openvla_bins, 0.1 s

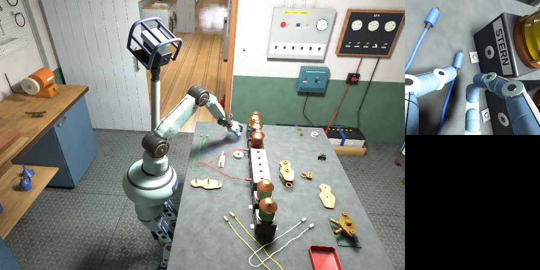R 281 -23 2049, 58 36 73, 71 22 -67, 18, tips 0 -32 146, 9 5 146, -8 5 147. Base. Camera 1196, 1 -82 -57

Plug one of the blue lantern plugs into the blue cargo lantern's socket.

129 128 129 128 115 134 34 128 128 128 128 128 128 128 128 128 128 128 128
